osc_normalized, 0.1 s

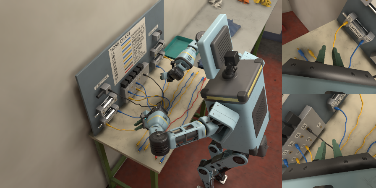R 546 -85 173, 66 -30 -69, -60 -77 -24, 22. L 499 356 118, 63 39 -68, 63 -77 14, 22. Base. Camera -133 1167 1489, 40 -56 -72, -85 -53 -6

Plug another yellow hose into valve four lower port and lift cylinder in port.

[-0.019, -0.139, -0.019, -0.021, 0.020, -0.100, 0.60, -0.019, 0.020, 0.000, 0.017, 0.024, 0.110, 0.60, 0.000, 0.000, 0.000]
